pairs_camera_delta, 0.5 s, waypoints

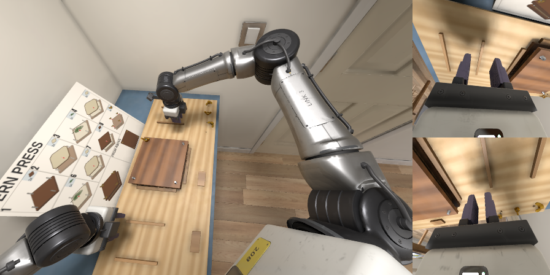R -130 -87 617, -1 48 88, 16 -87 47, 17. L -278 264 414, 0 48 88, 8 -88 47, 40. Base. Camera 604, 0 -48 -88

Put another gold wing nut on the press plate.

R: position x=+127 y=-66 z=+66 rotation rx=-0.1 ry=-2.8 rz=-5.4 | L: position x=+0 y=+0 z=+0 rotation rx=-0.1 ry=+0.0 rz=+0.0 | base forward=+0 left=+0 turn_left=+0.0
